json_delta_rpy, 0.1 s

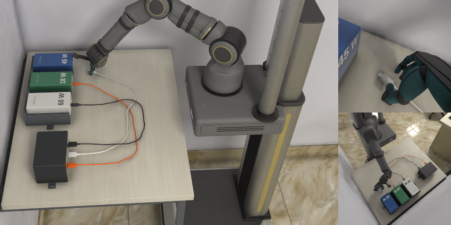R 521 -257 13, 28 -10 -95, -35 -94 0, 16, tips 14 19 90, 14 60 91, 5 36 62. Base. Camera 413 1276 1281, -10 -71 -70, -99 9 5

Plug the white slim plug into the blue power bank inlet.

{"arm": {"position": {"x": 0.2, "y": 0.2, "z": -4.3}, "rotation": {"roll": 0.0, "pitch": -0.1, "yaw": -0.9}, "grip": 0.19}}
